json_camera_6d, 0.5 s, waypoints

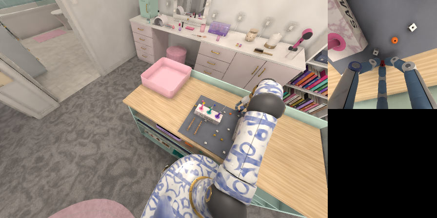R 555 13 794, 1 56 83, -8 -82 56, 11, tips 0 -13 146, 12 7 146, -11 6 146. Base. Camera 714, 0 -56 -83
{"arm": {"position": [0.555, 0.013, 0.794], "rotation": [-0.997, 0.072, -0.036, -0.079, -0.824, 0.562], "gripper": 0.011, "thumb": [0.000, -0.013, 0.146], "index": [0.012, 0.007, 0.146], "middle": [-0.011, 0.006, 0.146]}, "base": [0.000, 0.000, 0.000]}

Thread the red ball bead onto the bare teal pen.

{"arm": {"position": [0.476, -0.028, 0.721], "rotation": [-0.976, 0.183, -0.117, -0.218, -0.805, 0.551], "gripper": 0.000, "thumb": [0.000, -0.010, 0.144], "index": [0.007, 0.003, 0.143], "middle": [-0.006, 0.003, 0.144]}, "base": [0.000, 0.000, 0.000]}
